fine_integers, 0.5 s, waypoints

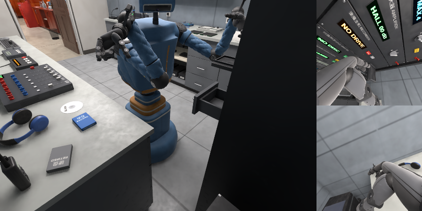R 404 -503 346, 79 -31 -52, -38 -93 -2, 59, tips 17 -5 124, 28 97 125, 6 44 75, -13 40 67. L 563 120 408, -9 -99 7, -90 11 43, 96, tips 17 13 122, 29 -106 124, 6 -107 125, -18 -107 121. Camera 929 -809 544, -58 58 -57, 71 70 -1
40434,-50276,34643,25486,-5136,14348,5867,1705,-459,12384,2816,9712,12541,560,4404,7495,-1307,3996,6709,56269,11979,40762,12826,-8911,8247,9600,1683,1261,12197,2905,-10594,12350,560,-10686,12460,-1800,-10704,12098

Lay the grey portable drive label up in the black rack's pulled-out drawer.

37295,-64965,21313,31176,-5048,10659,5847,1695,-388,12383,2816,9680,12564,560,4402,7484,-1300,3995,6754,56238,11887,40786,12825,-8919,8246,9600,1683,1261,12197,2905,-10594,12350,560,-10686,12460,-1800,-10705,12098
